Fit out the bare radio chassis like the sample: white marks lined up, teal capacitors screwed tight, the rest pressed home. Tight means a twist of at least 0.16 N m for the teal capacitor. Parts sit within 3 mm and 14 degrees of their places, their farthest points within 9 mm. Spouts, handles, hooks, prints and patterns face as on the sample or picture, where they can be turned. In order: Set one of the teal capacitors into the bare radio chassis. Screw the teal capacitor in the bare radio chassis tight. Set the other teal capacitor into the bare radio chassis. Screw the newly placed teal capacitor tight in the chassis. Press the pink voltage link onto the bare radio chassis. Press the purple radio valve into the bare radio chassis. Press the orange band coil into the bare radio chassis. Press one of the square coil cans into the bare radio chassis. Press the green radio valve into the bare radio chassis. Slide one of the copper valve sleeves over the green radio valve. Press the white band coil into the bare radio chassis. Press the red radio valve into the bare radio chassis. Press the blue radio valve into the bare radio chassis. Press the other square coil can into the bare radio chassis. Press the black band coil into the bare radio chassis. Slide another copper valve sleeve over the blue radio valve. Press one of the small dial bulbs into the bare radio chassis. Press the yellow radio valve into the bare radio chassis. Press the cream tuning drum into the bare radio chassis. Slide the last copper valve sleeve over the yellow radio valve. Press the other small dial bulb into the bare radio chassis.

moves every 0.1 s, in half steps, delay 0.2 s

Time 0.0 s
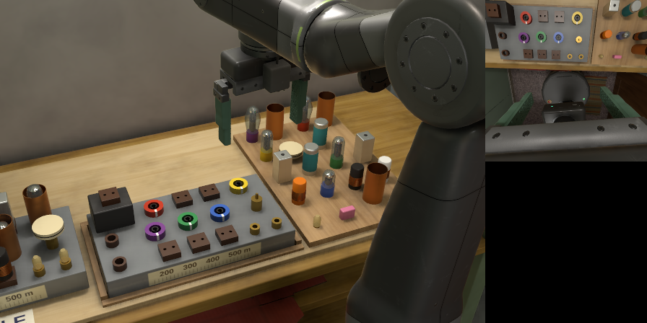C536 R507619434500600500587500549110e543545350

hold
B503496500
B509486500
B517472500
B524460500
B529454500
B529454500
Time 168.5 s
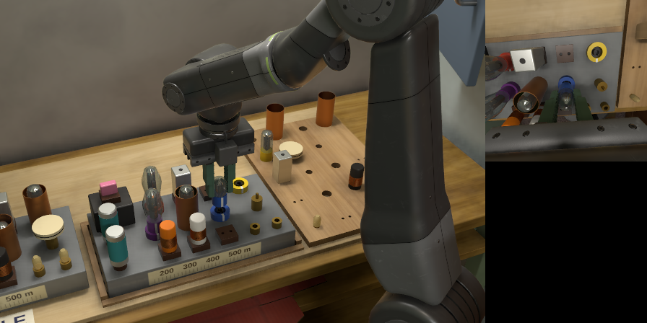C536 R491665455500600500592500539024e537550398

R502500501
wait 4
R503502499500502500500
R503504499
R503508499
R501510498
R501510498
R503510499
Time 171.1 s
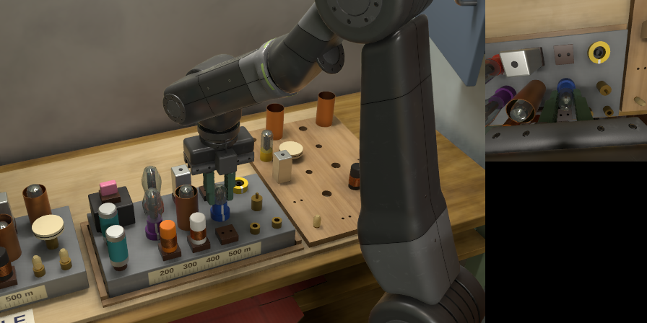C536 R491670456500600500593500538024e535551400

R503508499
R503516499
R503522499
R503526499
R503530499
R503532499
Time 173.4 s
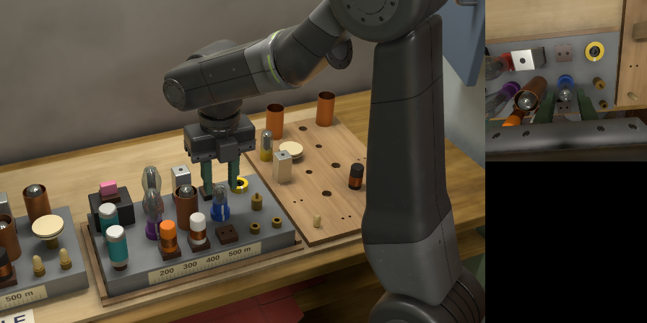C536 R491661456500600500593500538035e539549397

R559496575
R562524576
R562540576
R561544573
R557546572
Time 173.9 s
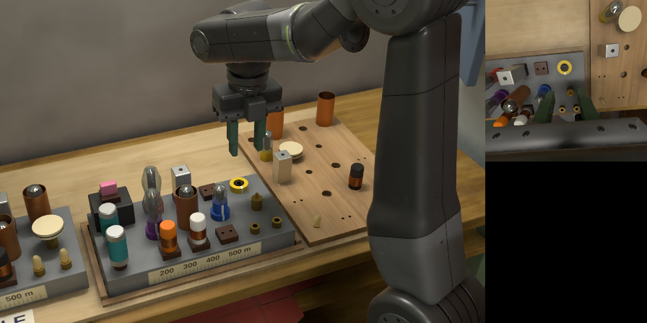C536 R504654471499600500593501538046e543549401

R555544567
R546536554501498498500
R534524540
R519512520
hold
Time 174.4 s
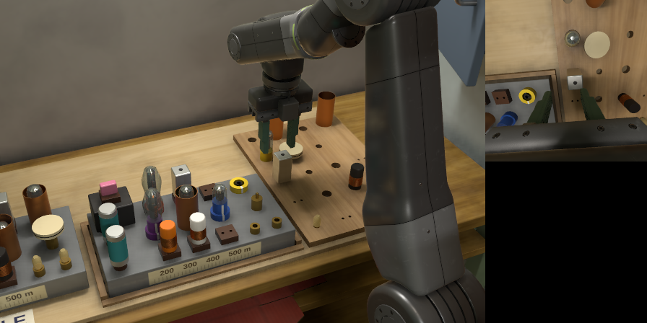C536 R517665489500600500593501538046e541555417

R501500498
hold
hold
hold
R499498496
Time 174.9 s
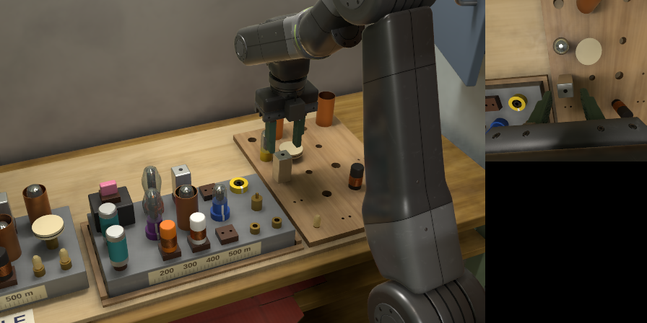C536 R521667493500600500592500539046e541556419

hold
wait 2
R501520498
R501540498
R500546500
R501540498500500500460
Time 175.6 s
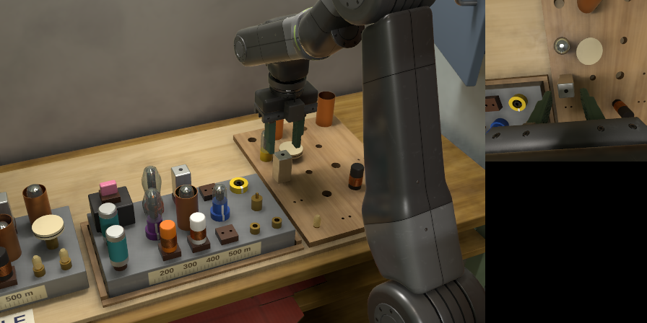C536 R521669493500600500592500539046e540556420

R501524498500500500460
R501508498502500501460
hold
hold
R501500498500500500471
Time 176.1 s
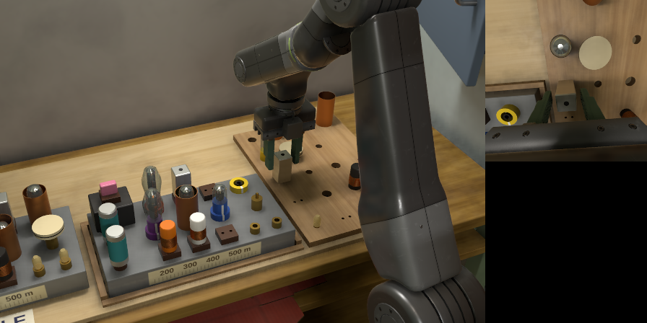C536 R521677493500600500592500539046e538558424

hold
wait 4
R501484498
R499464497
R486440490
R470426480
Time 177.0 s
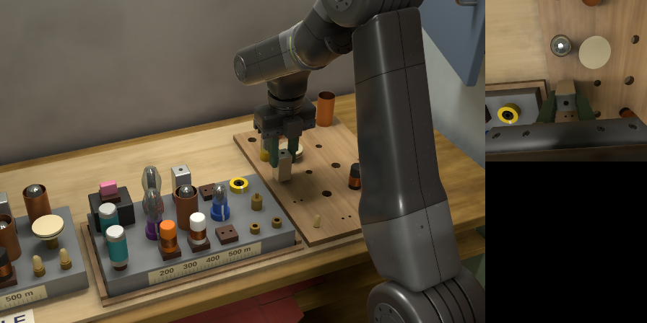C536 R521675493500600500592500539029e538558424

R448428465
R429442451
R415456444
R409468441
R408484440
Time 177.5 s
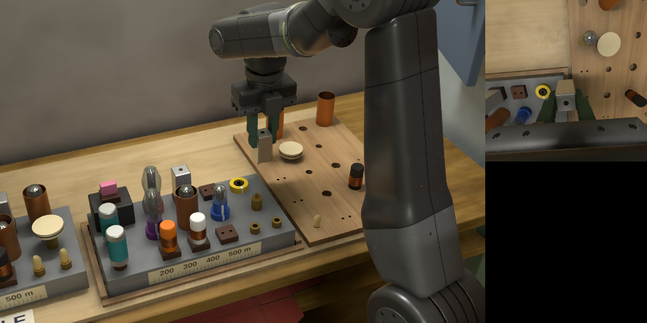C536 R508659484500600501592499539029e539553412

R413498442
R436522457
R462540474
R485534489
R497516497
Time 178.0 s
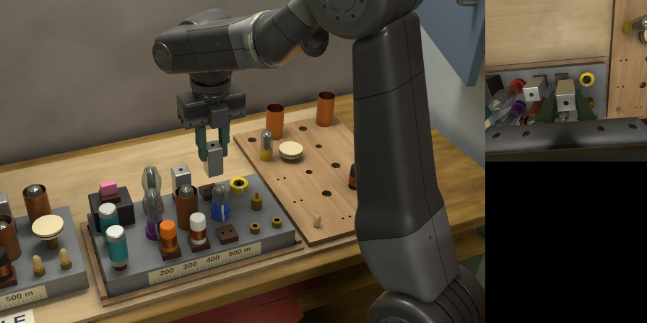C536 R486659471501600501592499539029e533553405

R503504499499500502500
hold
hold
hold
hold
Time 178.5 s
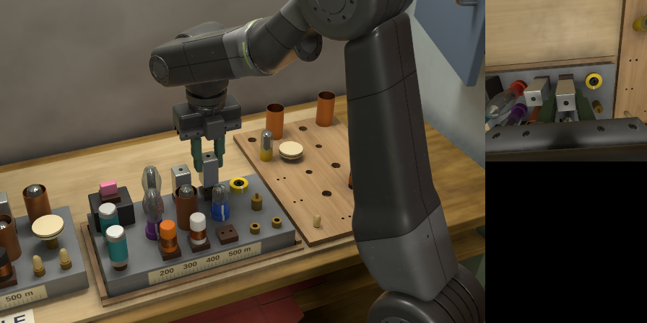C536 R485662470500600500592500539029e531554407

hold
R502498501
hold
hold
R503500499
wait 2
R503502499500502500500
R502504501
R502508501
R503510499
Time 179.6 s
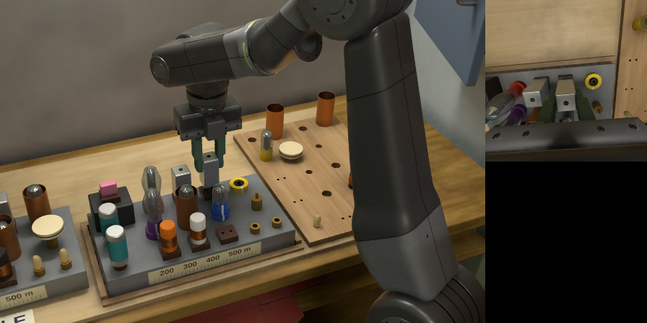C536 R485663470500600500593500538029e531554407

R503510499
R503510499
R503510499
R503510499
R503510499
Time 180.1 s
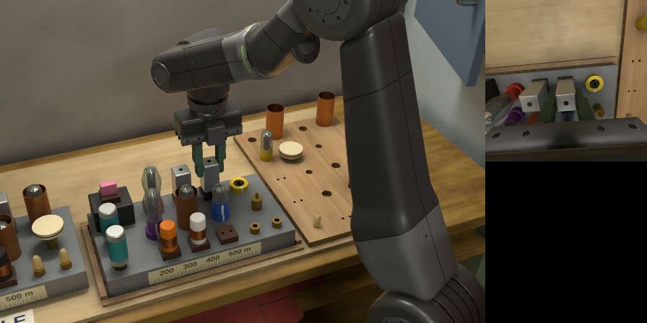C536 R485666470500600500593500538029e530554408

R503512499
R503516499
R503520499
R503526499
R503530499
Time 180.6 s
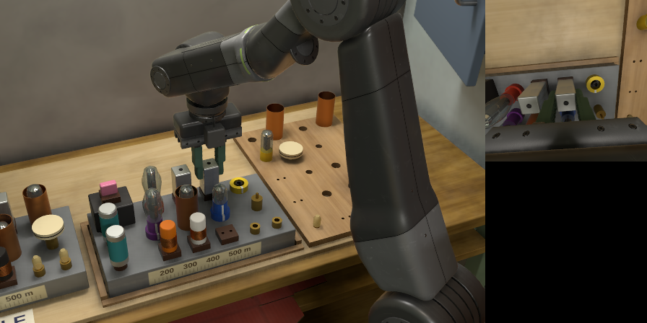C536 R485667470500600501593500538029e529555408

R503536499
R503540499
R499502502
R502502501
hold
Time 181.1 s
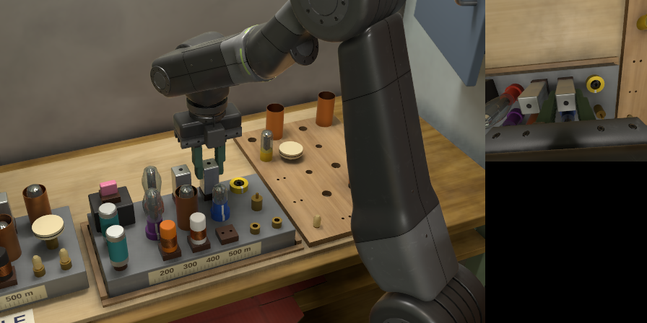C536 R485667470500600500593500538029e529555409

hold
hold
hold
R503498499500500500500
hold
hold
hold
R502498501500500500511
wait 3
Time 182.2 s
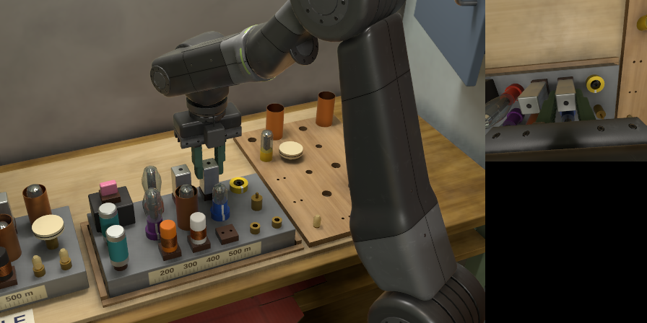C536 R485667470500600500592500538029e529555408

R501500498
hold
R501494498
R503476499
R507454498500504500500
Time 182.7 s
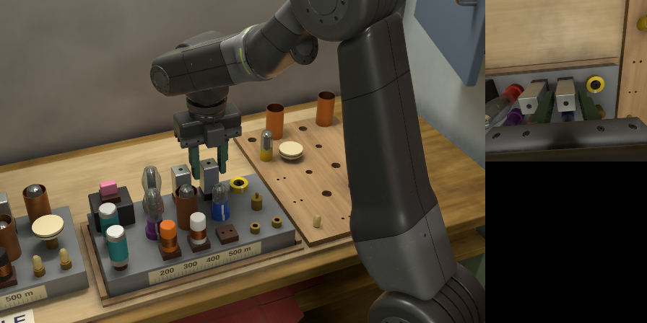C536 R485667470500600500592500538040e529555408

R513426500504512501500
R524412503506520502500
R553428510508526502500
R580458518510532503503
R592488520512534502500
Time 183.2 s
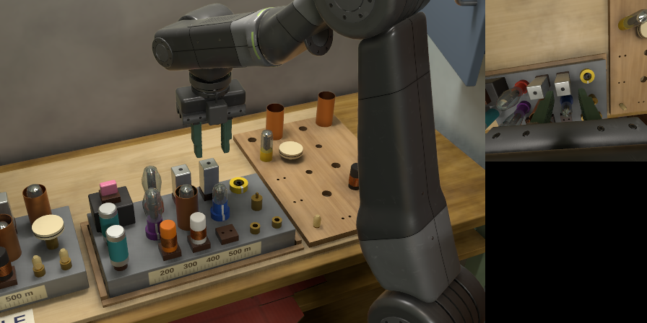C536 R488652471499600503595500530040e536551402

R592508520512534502500
R586522520513536500500
R582526519513536500500
R581528517511534497500
R581528517511534497500
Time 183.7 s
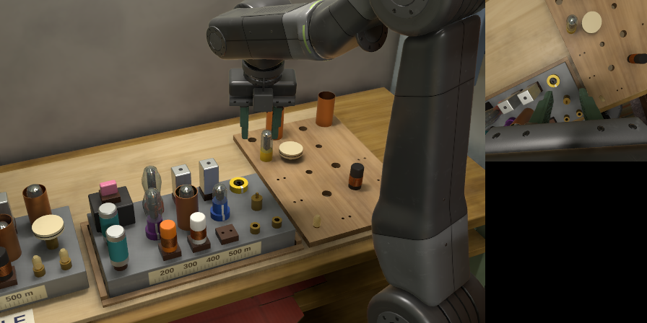C536 R510649476500599513600500499043e548548396

R580530518513536498500
R582530519514536496500
R585532518512534495500
R588534521510534495500
R592534522510534495500
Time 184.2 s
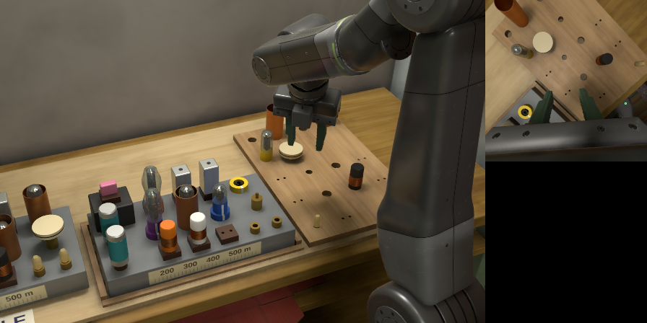C536 R532658481508597523594500467043e551547397

R588536521510530495500
R569536515508522494500
R545532510504514495500
R522518503
R506504500501502498500
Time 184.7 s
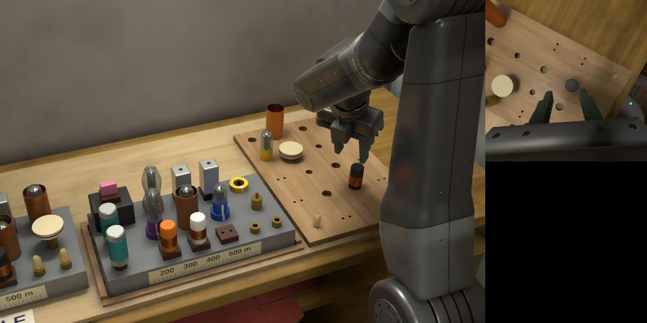C536 R553666486518595527582501443043e552549404

hold
hold
R501500498
hold
hold
hold
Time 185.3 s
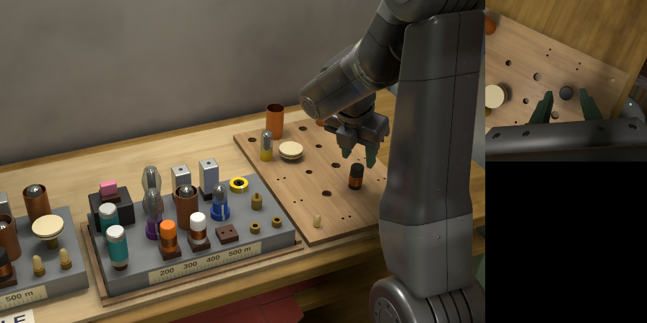C536 R558670487521594527580500439043e552550407

R499520497
R499540497
R500544500
R500536500502500501460
R500522500502500501460
R501508498500500500460
R501500498
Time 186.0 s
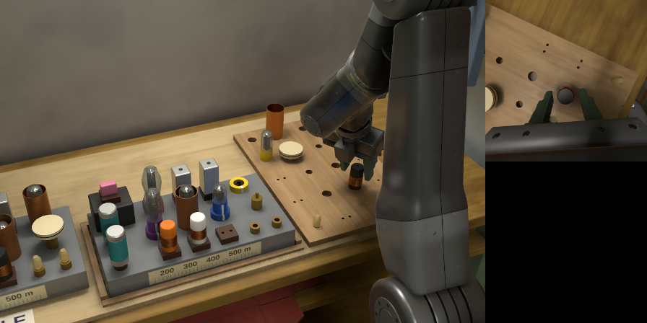C536 R558678487521594527579500439043e550552414

R499500497500500500464
hold
hold
R500500500
hold
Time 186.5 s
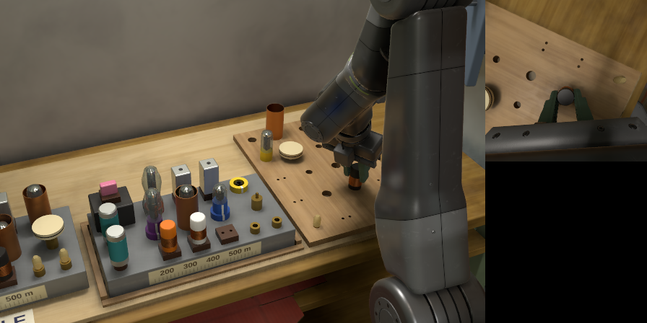C536 R557679487521594527580500439025e550552415

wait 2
R501484498
R499466497
R485444489
R470432476
R446438458
R427452444
